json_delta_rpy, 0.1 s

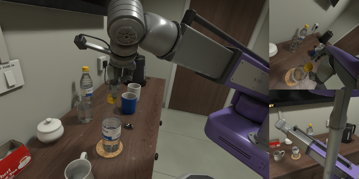R 257 569 1043, 5 5 -100, 87 -49 2, 38, tips 10 21 121, 25 73 123, 6 76 123, -8 28 67, -17 31 59. Camera -120 741 1240, 76 -50 -42, -52 -85 8

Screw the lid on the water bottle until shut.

{"arm": {"position": {"x": -5.1, "y": -12.5, "z": 6.5}, "rotation": {"roll": 0.0, "pitch": 0.0, "yaw": 2.5}, "grip": 0.59, "thumb": {"thumb_x": 0.0, "thumb_y": -1.2, "thumb_z": 0.8}, "index": {"index_x": -0.1, "index_y": 1.6, "index_z": 0.1}, "middle": {"middle_x": 0.0, "middle_y": 1.5, "middle_z": 0.1}, "little": {"little_x": 0.6, "little_y": -0.4, "little_z": -1.8}}}
